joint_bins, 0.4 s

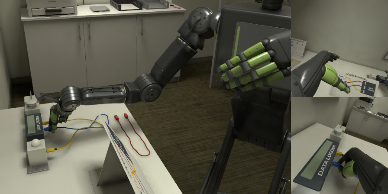R joints 27 25 21 62 -28 -85 105, 441 -641 39, 28 -21 -94, -62 -78 -1, 0, tips 5 45 121, 17 55 126, 7 45 62, -10 43 56, -22 42 51. L joints 64 22 -15 104 62 -89 56, 527 73 493, 4 -76 -65, -98 9 -17, 96, tips 15 12 123, 21 -106 124, 4 -106 125, -13 -107 122, -28 -104 102. Torso joints 445. Base. Camera 1120 249 719, -75 -49 -45, -56 83 2

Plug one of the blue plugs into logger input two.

125 127 130 132 128 125 127 20 126 105 135 124 153 136 128 127 136 128 127 133 129 126 134 128 128 128 129 128 128 129 255 128 128 128 128 128 128 128 128 128 128 128 128 128 128 128 128 128 128 128
